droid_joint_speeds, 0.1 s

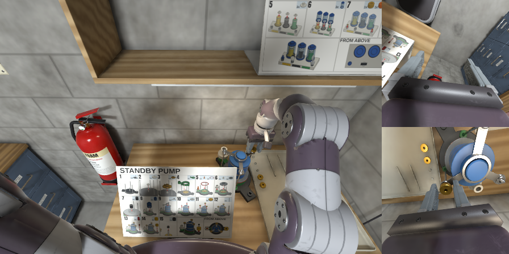R joints 11 23 23 81 1 53 -15, 494 -268 186, 1 1 -100, -7 100 1, 36. L joints 69 -11 25 134 0 32 -52, 136 387 178, 0 -1 -100, -30 95 -1, 94. Torso joints 768. Base. Camera 24 1 769, 72 1 -69, 1 -100 0

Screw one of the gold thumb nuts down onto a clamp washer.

[-0.01, 0.00, 0.00, 0.00, -0.01, 0.00, 0.99, 0.62, 0.00, 0.00, 0.00, 0.00, 0.00, 0.00, 0.00, 0.00, 0.000, 0.000, 0.000, 0.00]
